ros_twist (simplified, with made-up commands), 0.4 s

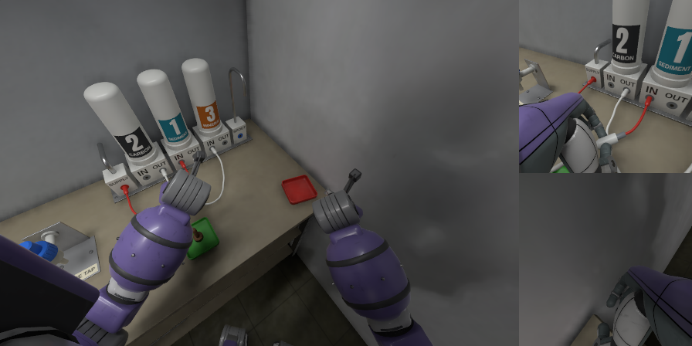R 478 -132 80, 76 24 -61, -14 -85 -51, 15, tips 17 26 107, 17 68 108, 6 43 74, -10 40 66. L 382 289 95, 47 -7 -88, 12 -98 14, 2, tips 19 -34 106, 18 -57 108, 6 -46 62, -10 -44 55. Base. Head 14 52. Camera 131 18 589, 60 15 -79, 24 -97 0

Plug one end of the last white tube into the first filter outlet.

right_twist: {linear: {x: 0.000, y: 0.000, z: 0.000}, angular: {x: 0.00, y: 0.00, z: 0.00}}
right_gripper: {position: 0.015}
right_thumb: {thumb_x: 0.000, thumb_y: 0.000, thumb_z: 0.000}
right_index: {index_x: 0.000, index_y: 0.000, index_z: 0.000}
right_middle: {middle_x: 0.000, middle_y: 0.000, middle_z: 0.000}
right_ring: {ring_x: 0.000, ring_y: 0.000, ring_z: 0.000}
left_twist: {linear: {x: 0.032, y: 0.003, z: -0.005}, angular: {x: 0.00, y: 0.00, z: 0.07}}
left_gripper: {position: 0.000}
left_thumb: {thumb_x: 0.000, thumb_y: 0.000, thumb_z: 0.000}
left_index: {index_x: 0.000, index_y: 0.000, index_z: 0.000}
left_middle: {middle_x: 0.000, middle_y: 0.000, middle_z: 0.000}
left_ring: {ring_x: 0.000, ring_y: 0.000, ring_z: 0.000}
cmd_vel: {linear: {x: 0.001, y: 0.001}, angular: {z: 0.000}}
head: {pan: 0.00, tilt: 0.00}
